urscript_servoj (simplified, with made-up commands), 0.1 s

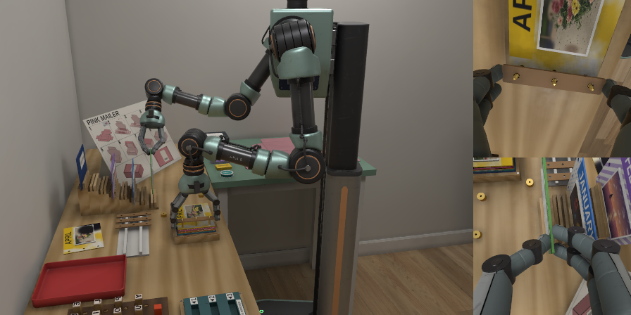R joints 28 -6 79 31 -104 -2, 550 -60 173, -3 58 -82, 97 20 11, 0, tips 0 -8 145, 12 6 146, -12 6 147. L joints -14 7 118 8 -104 25, 340 262 70, 0 0 -100, -93 -37 0, 109, tips 0 64 145, 12 -58 147, -12 -67 147. Torso joints 824. Base. Camera 132 1413 668, 7 -94 -33, -100 -7 -1
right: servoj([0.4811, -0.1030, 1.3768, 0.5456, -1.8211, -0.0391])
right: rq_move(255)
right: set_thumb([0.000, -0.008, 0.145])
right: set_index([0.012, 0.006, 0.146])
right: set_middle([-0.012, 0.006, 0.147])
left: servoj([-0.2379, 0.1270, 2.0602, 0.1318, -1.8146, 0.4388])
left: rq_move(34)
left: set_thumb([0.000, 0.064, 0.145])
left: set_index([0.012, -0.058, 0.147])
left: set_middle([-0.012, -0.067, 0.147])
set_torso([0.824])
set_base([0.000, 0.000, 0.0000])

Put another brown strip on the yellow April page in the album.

right: servoj([0.4811, -0.1027, 1.3767, 0.5466, -1.8211, -0.0389])
right: set_thumb([0.000, 0.007, 0.138])
right: set_index([0.012, -0.005, 0.141])
right: set_middle([-0.012, -0.007, 0.140])
left: servoj([-0.2439, 0.1191, 2.0279, 0.1232, -1.7771, 0.4312])
left: rq_move(64)
left: set_thumb([0.000, 0.058, 0.147])
left: set_index([0.012, -0.050, 0.148])
set_base([0.000, 0.000, 0.0001])
